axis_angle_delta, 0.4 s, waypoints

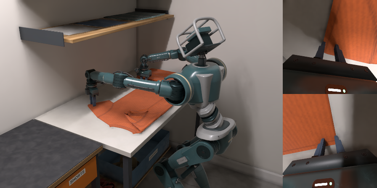R 598 -168 814, 0 0 -100, 99 17 0, 30. L 620 340 816, 1 -1 -100, -95 30 -1, 30. Base. Camera -706 1413 1595, 59 -70 -39, -76 -65 1

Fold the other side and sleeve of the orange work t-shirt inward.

right position: 0.0 0.0 -0.2; rotation: 0.12 0.92 0.37 0.1
left position: 0.0 0.0 -0.3; rotation: 0.29 0.95 -0.07 0.1
base: 0.0 0.0 0.0
